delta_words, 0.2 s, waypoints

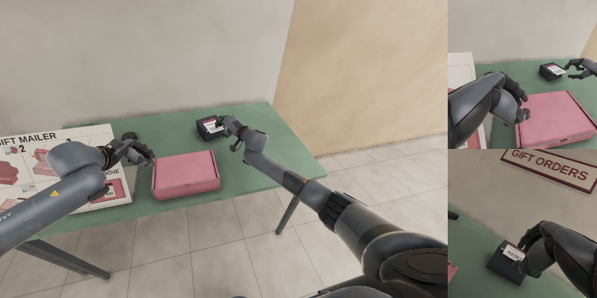R -16 507 652, -46 73 50, -36 -67 65, 28, tips 17 25 124, 26 69 125, 6 69 124, -13 40 67. L -249 436 399, 55 81 20, 36 -1 -93, 14, tips 17 -31 123, 25 -62 124, 6 -62 125, -13 -40 67. Base. Camera 615, 0 70 72, 100 0 0

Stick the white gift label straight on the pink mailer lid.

R down 1 away 1 tipaway 0 open 1t500500500i500500500r500500500 L right 0 open 1t500500500i500500500m500500500r500500500 B500500500
